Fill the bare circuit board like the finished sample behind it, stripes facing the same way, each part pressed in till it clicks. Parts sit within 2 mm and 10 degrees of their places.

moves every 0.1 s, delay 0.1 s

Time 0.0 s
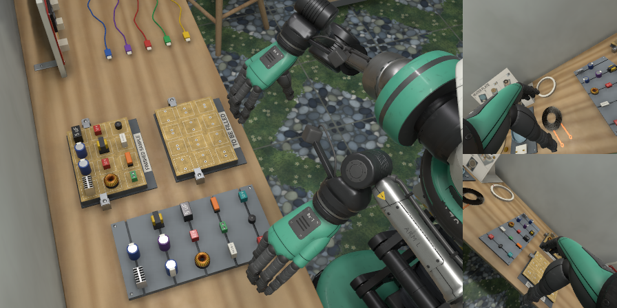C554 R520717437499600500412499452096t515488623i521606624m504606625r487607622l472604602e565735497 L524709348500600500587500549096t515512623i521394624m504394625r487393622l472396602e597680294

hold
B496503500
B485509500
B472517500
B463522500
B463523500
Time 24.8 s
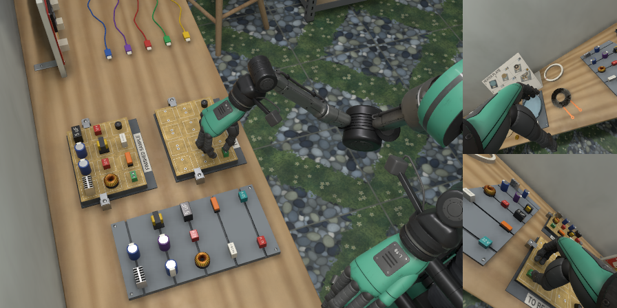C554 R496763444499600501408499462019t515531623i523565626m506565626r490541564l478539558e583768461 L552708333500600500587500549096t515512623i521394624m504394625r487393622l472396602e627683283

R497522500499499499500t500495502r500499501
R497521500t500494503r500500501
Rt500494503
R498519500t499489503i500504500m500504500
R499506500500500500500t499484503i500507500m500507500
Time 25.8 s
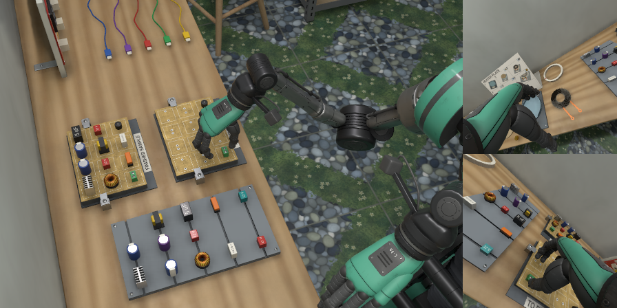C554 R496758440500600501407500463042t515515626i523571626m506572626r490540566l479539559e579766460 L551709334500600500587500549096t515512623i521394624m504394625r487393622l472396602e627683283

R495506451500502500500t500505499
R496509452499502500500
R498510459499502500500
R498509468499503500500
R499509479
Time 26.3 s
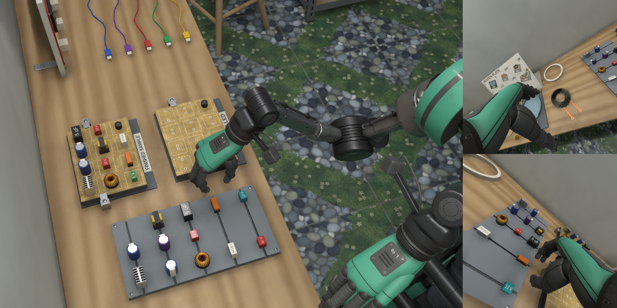C554 R494760417500600501406500466035t515522625i523571626m506572626r490540566l479539559e575766452 L551709334500600500587500549096t515512623i521394624m504394625r487393622l472396602e627683283

R499508489500502500500
R500506496
hold
hold
hold
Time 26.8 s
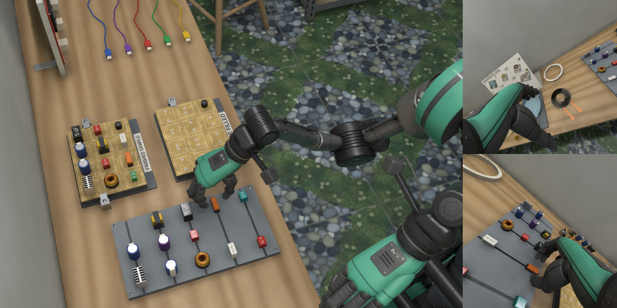C554 R494763411500600501405500469035t515522625i523571626m506572626r490540566l479539559e576767449 L551709334500600500587500549096t515512623i521394624m504394625r487393622l472396602e627683283

R500507501t500505500i500495500m500494500
R500514501
R500515500t500505500i500494500m500494500
R500509500t500505500i500494500m500494500
R501504500t500505500i500494500m500494500
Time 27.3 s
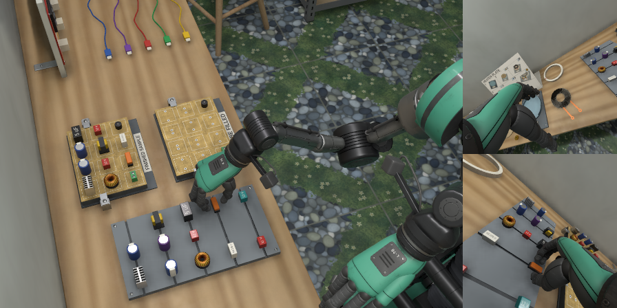C554 R494768411500600501405500469023t515527625i523565626m506565626r490540566l479539559e578769450 L551709334500600500587500549096t515512623i521394624m504394625r487393622l472396602e627683283

Rt500505500i500494500m500494500
Rt500505500i500494500m500494500
Rt500505500i500494500m500494500
Rt500501500m500499500
R500499500t500506498i500497499m500497498
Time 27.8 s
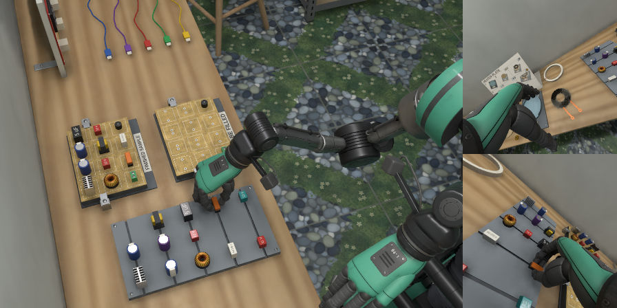C554 R494768411500600501405500469010t515533625i524558626m506558627r490540566l479539559e578769450 L551709334500600500587500549096t515512623i521394624m504394625r487393622l472396602e627683283

R500494500t501512496i499495497m500494496r500500497l500500498
R500487501t501516495i498493497m500492496
R501477506t501514495r500500497l501500497
R501471514t501515495i499492497r500500497
R501475528l501500498
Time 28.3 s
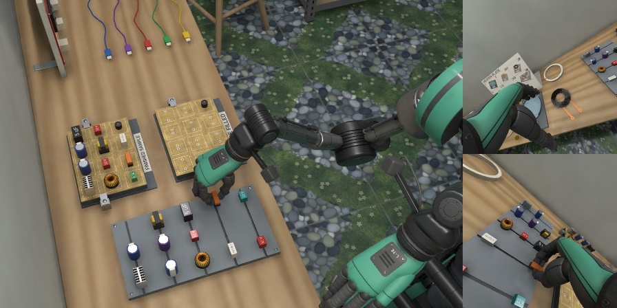C554 R494762412500600501405500469008t515535624i523557626m507557625r490540563l479539557e576767450 L551709334500600500587500549096t515512623i521394624m504394625r487393622l472396602e627683283

R501482540r500500497l500500498e499496512
R502491548
R502496549r500501497l500500498
R502500550
R501501549r500501498l500501498
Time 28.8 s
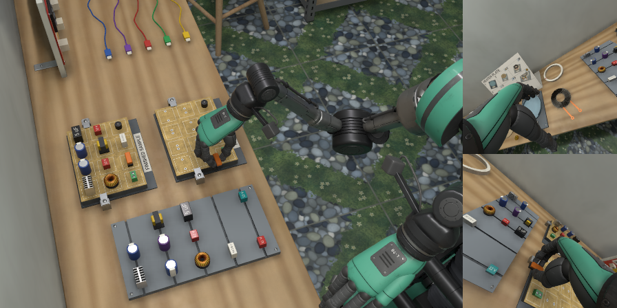C554 R495755434500600500405500469008t515534624i524557625m507557625r490541558l479540553e576765457 L551709334500600500587500549096t515512623i521394624m504394625r487393622l472396602e627683283

R501504548
R501508545
R502514535t502515495r499501499l500501499
R501517522
R500515511
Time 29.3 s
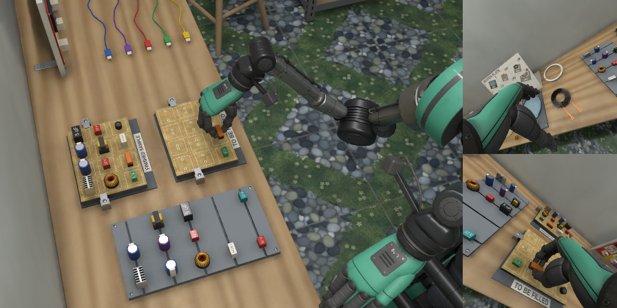C554 R496760456500600500405500469008t515534624i524557625m507557625r490542557l478541552e581765464 L551709334500600500587500549096t515512623i521394624m504394625r487393622l472396602e627683283

R500510504
hold
hold
R500500499
hold
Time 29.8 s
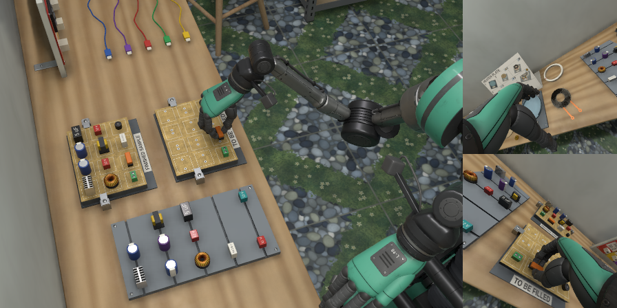C554 R496764458500600500405500469008t516534624i524557625m507557625r490542556l478541551e584767464 L551709334500600500587500549096t515512623i521394624m504394625r487393622l472396602e627683283

hold
R500500500
R499501500
R499502500
R499503500
R500504500
R500505500
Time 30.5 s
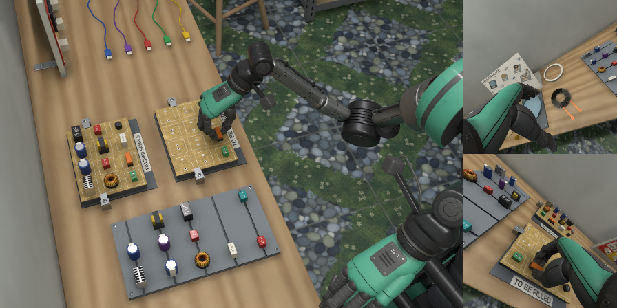C554 R495765457500600500405500469008t516534624i524557625m507557625r490542556l478541551e584767464 L551709334500600500587500549096t515512623i521394624m504394625r487393622l472396602e627683283

hold
hold
hold
R501500500t501508498i499496499m499496499
R501501500t501500500i500499500m500499500
R500500500t500499500i500501500m500501500
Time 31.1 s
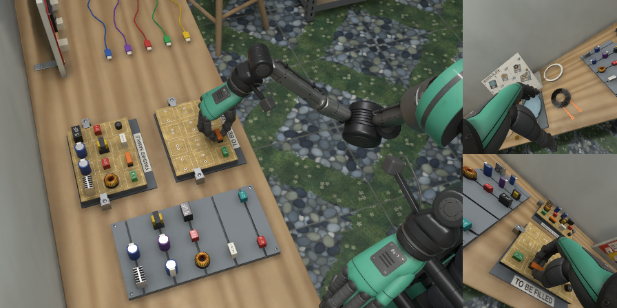C554 R495766457500600500405500469008t516534624i524557625m507557626r490542556l478541551e585767464 L551709334500600500587500549096t515512623i521394624m504394625r487393622l472396602e627683283

R500499500t500498500i500501500m500502500
R500496500t500498500i500502500m500502500
R500493500t500498500i500503500m500503500
R498489499t500496500i500506500m500505500r500498502l500499501
R495488498t500498500r500498506l501498505
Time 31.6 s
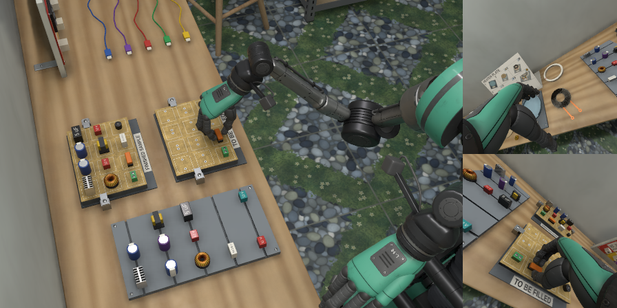C554 R495764457500600500405500469015t515531625i524561626m507561626r490542556l478541551e584767464 L551709334500600500587500549096t515512623i521394624m504394625r487393622l472396602e627683283

R492491497i499503500r500499506
R490498497l500499503
R494506498r500500502l500500502
R498511499r500500502
R502516500m500500499r500500502l501500502
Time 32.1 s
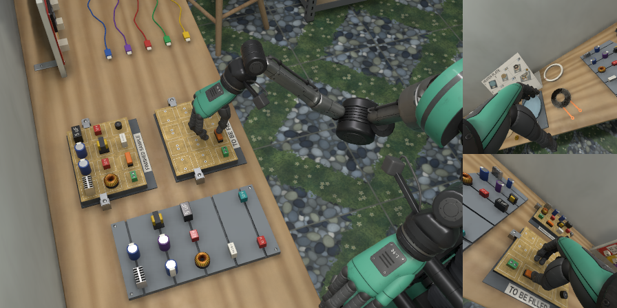C554 R492763456500600500405500469021t515529625i523565626m506565626r490540563l478539557e581765464 L551709334500600500587500549096t515512623i521394624m504394625r487393622l472396602e627683283

R502521501r500500502
R501522501r500500502l500500502
Rt500497501
R498522500t500495502l500500501
Rt500494502
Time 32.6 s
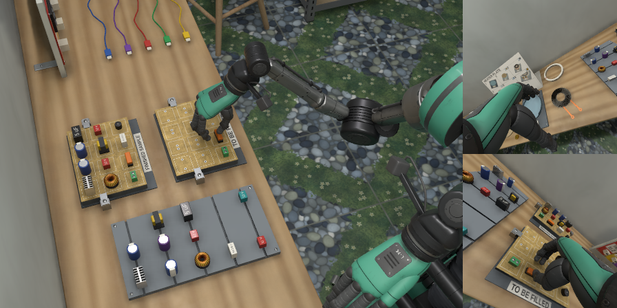C554 R493763456499600501405499469017t515533623i523565626m506564625r490540566l478539560e582765464 L553708333500600500587500549096t515512623i521394624m504394625r487393622l472396602e627683283

R498519500t501493503
R499505501500500500500
R500491503t501492503
R496483513t501491502
R491480525t500497500e487487506
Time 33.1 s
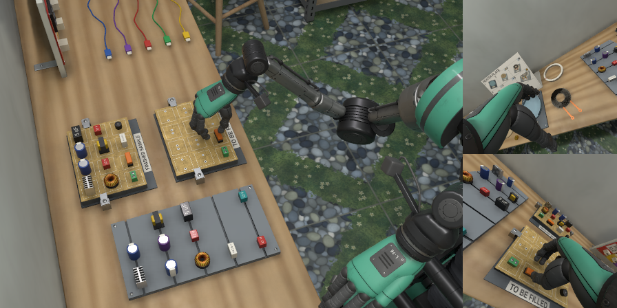C554 R492762457500600501405501469023t515527625i523565626m506564625r490540566l478539560e581765465 L551709334501600500587499549096t515512623i521394624m504394625r487393622l472396602e627683283

R486488538t500502499
R482498545t500504499
R482505544
R485507535
R491508522500500500500
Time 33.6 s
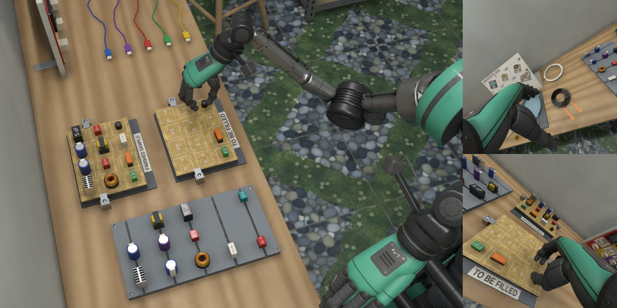C554 R485759477500600500405500469021t516528624i523565626m506564625r490540566l478539560e575757470 L551709334500600500587500549096t515512623i521394624m504394625r487393622l472396602e627683283

R496509511
R499513504
R501518501
R502523500
R502527500t499500500
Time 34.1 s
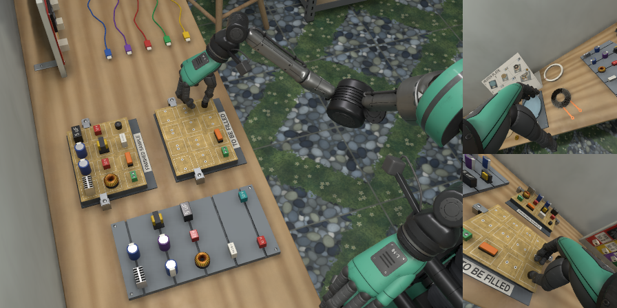C554 R483764482499600500405499469021t516529624i523565626m506564625r490540566l478539560e575756472 L552708333500600500587500549096t515512623i521394624m504394625r487393622l472396602e627683283

R501529501
hold
R497528500t500494503
Rt499493504
Rt499492504
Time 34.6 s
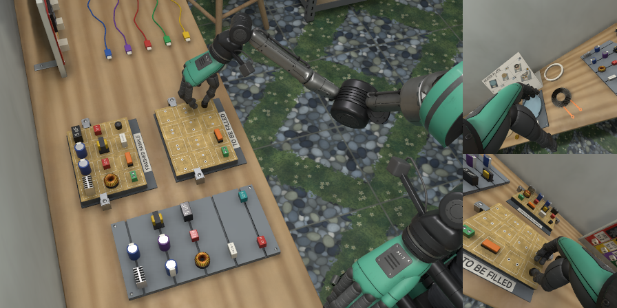C554 R484764482499600501405499469016t516534622i523565626m506564625r490540566l478539560e576757472 L553708333500600501587500549096t515512623i521394624m504394625r487393622l472396602e627683283

R497525499t499486504i500504500m500505500
R499509500500500500500t499480503i500508500m500509500
R501492498t499478503
R502483488t500477502
R502477474t501495499
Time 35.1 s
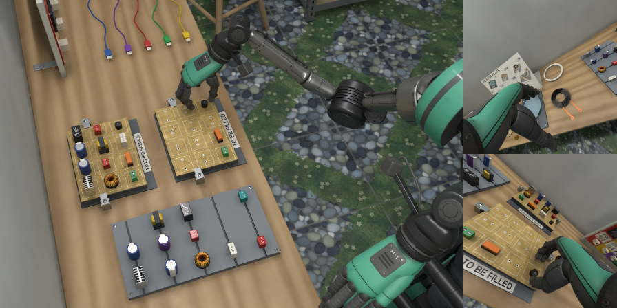C554 R484763481500600501405500469042t514515626i523572626m506573625r490540566l478539560e576757472 L551709334501600500587499549096t515512623i521394624m504394625r487393622l472396602e627683283

R502484460t501506499
R500492451t500509499
R499499447
R499501447e496509480
R500500447t500501500
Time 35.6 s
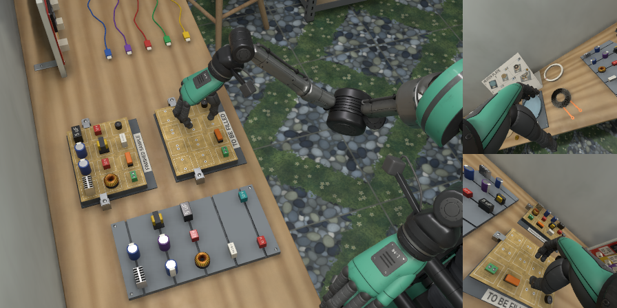C554 R484757459499600502405499470039t515520625i523573626m506573625r490540566l478539560e574759467 L551709334500600500587500549096t515512623i521394624m504394625r487393622l472396602e627683283

R500500447
R500500447
R500501448
R499501448499500499500
R499501447
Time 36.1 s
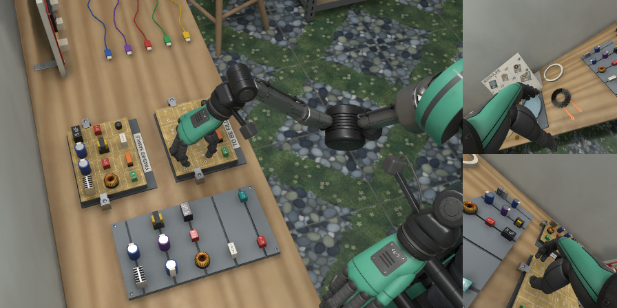C554 R484757431499600502405499470038t515520625i523573626m506573625r490540566l478539560e571761457 L551708334500600500587500549096t515512623i521394624m504394625r487393622l472396602e627683283

R500500447
R500501448
R500502448
R500503449
R500506456499499500500
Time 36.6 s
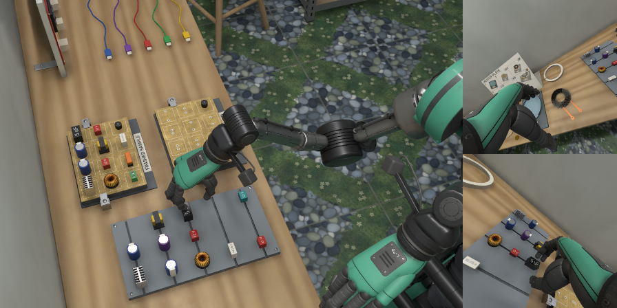C554 R483758404500600501405500470038t515520625i523573626m506573625r490540566l478539560e566761445 L551709334500600500587500549096t515512623i521394624m504394625r487393622l472396602e627683283

R500509466
R500510480
R500510491
R500507498
hold
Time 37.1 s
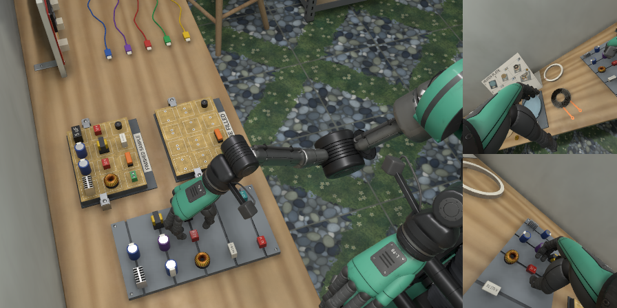C554 R483762391500600501405500469038t515520625i523573626m506573625r490540566l478539560e565761437 L551709334500600500587500549096t515512623i521394624m504394625r487393622l472396602e627683283

hold
hold
R501508500t500506500i500494500m500495500
R501515500
R500515500t500506500i500494500m500495500
R500509501t500505500i500494500m500495500
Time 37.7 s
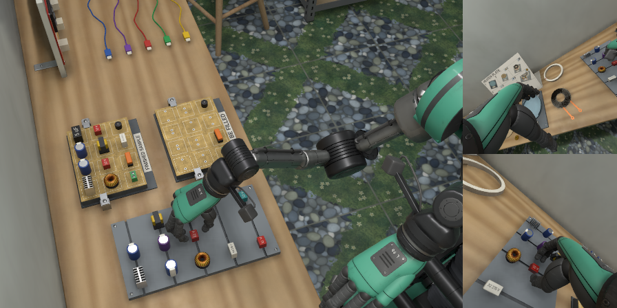C554 R483766391500600501405500469030t515524625i524568626m506570625r490540566l478539560e567762438 L551709334500600500587500549096t515512623i521394624m504394625r487393622l472396602e627683283

R500504500t500505500i500494500m500495500
Rt500505500i500493500m500495500
Rt500505500i500493500m500495500
Rt500505499i500493499m500495500
Rt500501500i500498499m500495500
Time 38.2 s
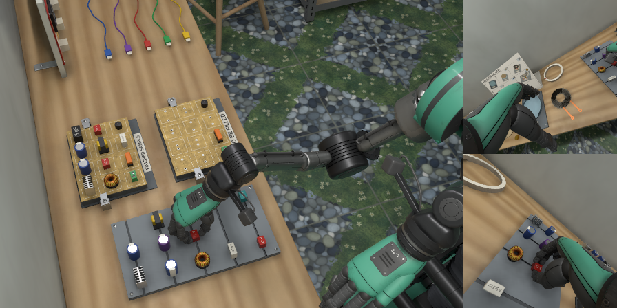C554 R483768391500600500405500469015t515531625i524560626m506562625r490540566l478539560e568763438 L551709334500600500587500549096t515512623i521394624m504394625r487393622l472396602e627683283

R501499501t500504499i499496499m500499500
R501494501t501510497i499493498m500498498r500500498l501500498
R501486502t502516495i498490497m499495497r500500497
R500476507t502516495m499494497r500500497l501500497
R500472516r500500497
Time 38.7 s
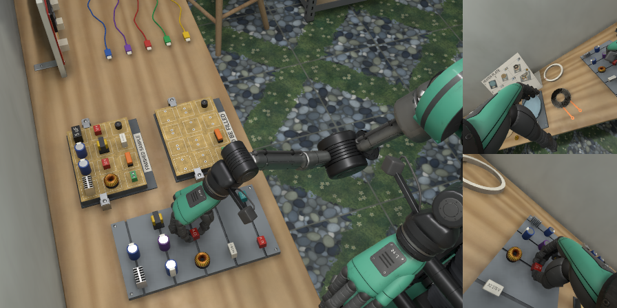C554 R483766391500600500405500469012t515533624i524558626m506561625r490540564l479539558e567762438 L551709334500600500587500549096t515512623i521394624m504394625r487393622l472396602e627683283

R500477531r500500497l501500497
R499486544r500500497
R499496551
R499501552i498490496r500501497l500500498
R500503551e510504521
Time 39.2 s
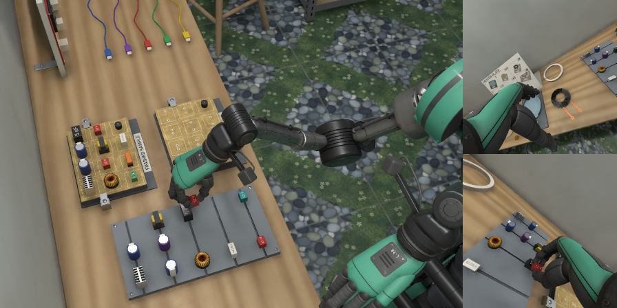C554 R483757408499600500405499469012t515533624i524558626m506560625r490540560l479539555e566760446 L551709334500600500587500549096t515512623i521394624m504394625r487393622l472396602e627683283

R500504551
R500504551r500501498l500501499
R499504551
R499504550
R500505548r499501499l500501499
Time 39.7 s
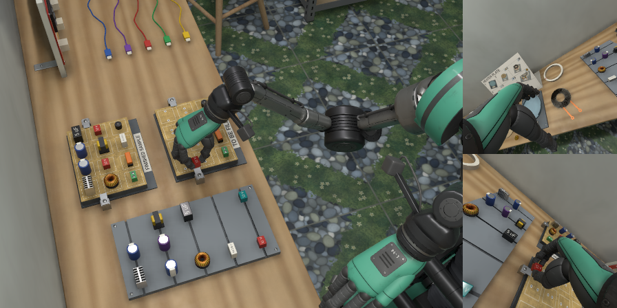C554 R483759435500600500405500469011t514533624i524558626m506560625r490541557l479540552e571761457 L551709334500600500587500549096t515512623i521394624m504394625r487393622l472396602e627683283

R500506540
R500507531501501500500
R500508518
R500507508
hold
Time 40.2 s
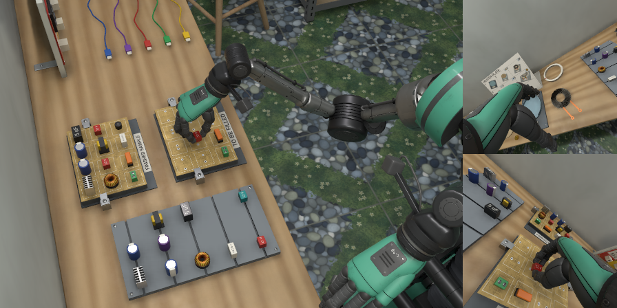C554 R483762454500600500405500469011t514533624i524558626m506560625r490542556l478541551e575761464 L551709334500600500587500549096t515512623i521394624m504394625r487393622l472396602e627683283

hold
hold
hold
R500501499500505500500
R500502499500510500500
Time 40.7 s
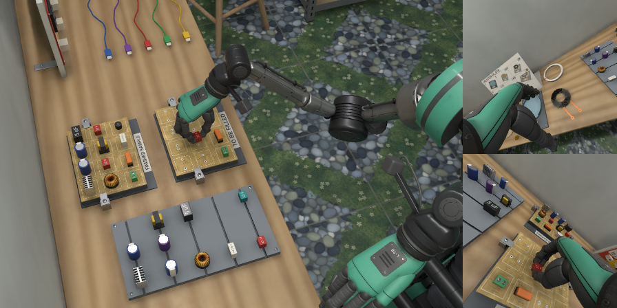C554 R483763454500600501405500470011t514533624i524558626m506560625r490542556l478541551e575761464 L551709334500600500587500549096t515512623i521394624m504394625r487393622l472396602e627683283

R500502499500508500500
R500502499
R500504500
R500505500
R500503501
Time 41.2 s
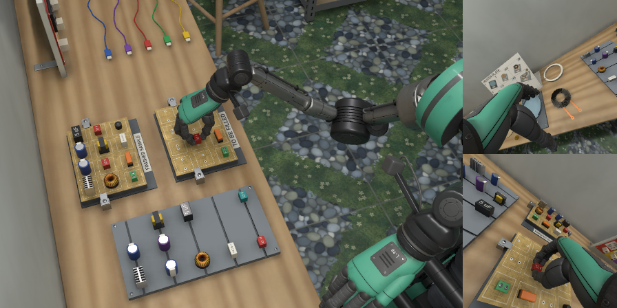C554 R483765454500600501402500479011t514533624i524558626m506560625r490542556l478541551e576763463 L551709334500600500587500549096t515512623i521394624m504394625r487393622l472396602e627683283

hold
hold
hold
R500501500t501508498i499495499m500497499
Rt500499500i500499500m500499500
R501500500i500501500m500501500
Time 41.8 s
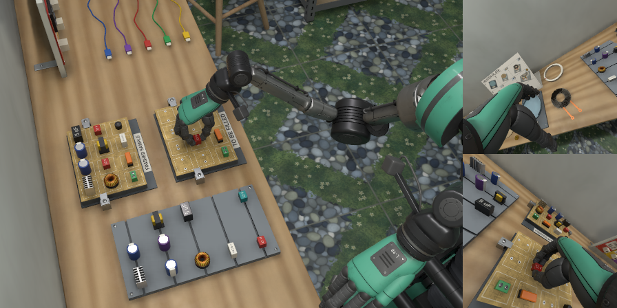C554 R482766454500600501402500479012t514533624i524558626m506560625r490542556l478541551e576763463 L551709334500600500587500549096t515512623i521394624m504394625r487393622l472396602e627683283

R501499500t500499500i500502500m500502500
R500496500t500498500i500502500m500502500
R499493500t500497500i500502500m500503500
R497489499t501496500i500507499m500504500r500499503l500499502
R494487499i500506499m500503500l501498505
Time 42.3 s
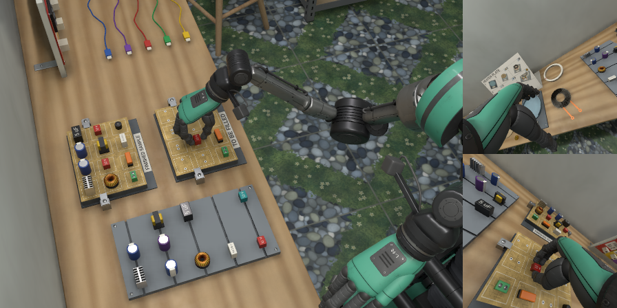C554 R482764454500600501402500479018t514529625i524561626m506563625r490542556l478541551e576762463 L551709334500600500587500549096t515512623i521394624m504394625r487393622l472396602e627683283

R491491498t501499500r501497504
R489498498i500501500r500499506
R493506498l500500502
R498511500l500500502
R501517500r500500502
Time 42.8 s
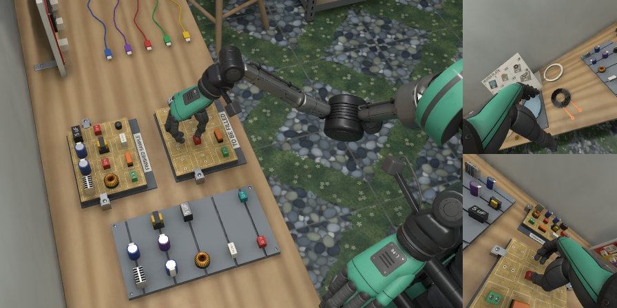C554 R478762453500600501402500479025t515527625i524567625m506566625r490540564l479539557e572760463 L551709334500600500587500549096t515512623i521394624m504394625r487393622l472396602e627683283

R502523501r500500502l501500502
R501524501
hold
Rt500496502
Rt499495502
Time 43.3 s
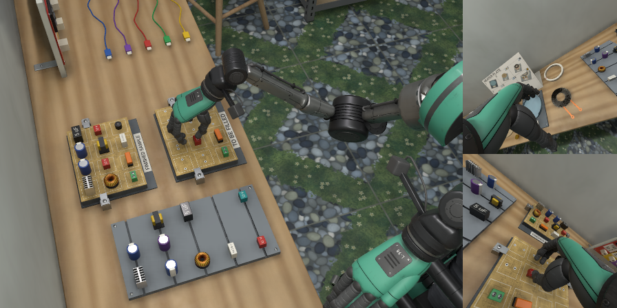C554 R480763453499600501402499479021t515531623i524567625m506566625r490540566l479539559e573760463 L553708333500600500587500549096t515512623i521394624m504394625r487393622l472396602e627683283

R498520500t499494502
R500506500500500500500
R501490503t499493503
R502482515500499501500t500492503
R504480530500498502500t500497501
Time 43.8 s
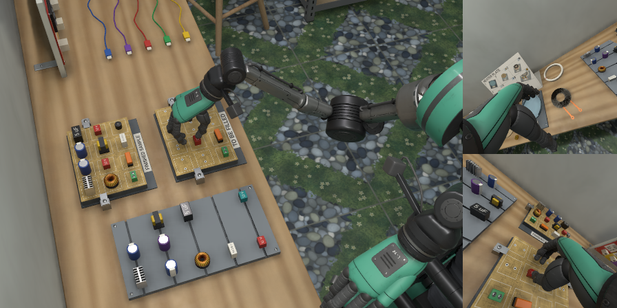C554 R479762453501600501402501479024t514527624i524567625m506566625r490540566l479539559e572760463 L551709333500600500587500549096t515512623i521394624m504394625r487393622l472396602e627683283

R506490543500496501500t501502499
R506499551500496500500t501503499
R504505548500496500500
R503507539500497500500
R502508524500497500500t500501500
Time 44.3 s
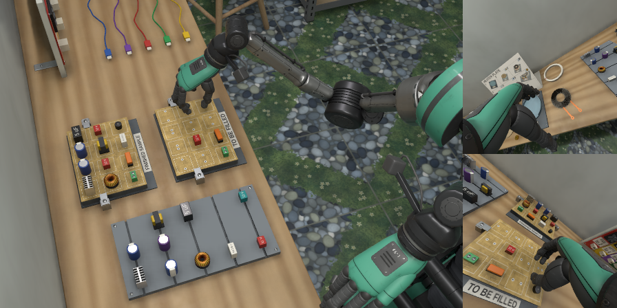C554 R482758475499600501404499473025t515526625i524567625m506566625r490540566l479539559e574756471 L552708334500600500587500549096t515512623i521394624m504394625r487393622l472396602e627683283

R502510512500497499500
R501514505
R501518502500499500500e504507495
R502523501
R502528500
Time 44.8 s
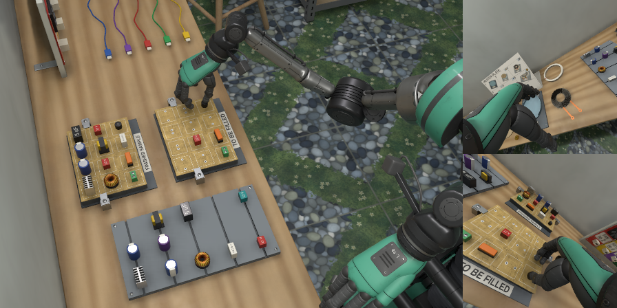C554 R483764482499600500405500469025t516526625i524567625m506566625r490540566l479539559e575756472 L552708334500600500587500549096t515512623i521394624m504394625r487393622l472396602e627683283

R501529500t499500500
R498529500
Rt500495502
Rt500494503
R498525499t499489503i500504500m500504500
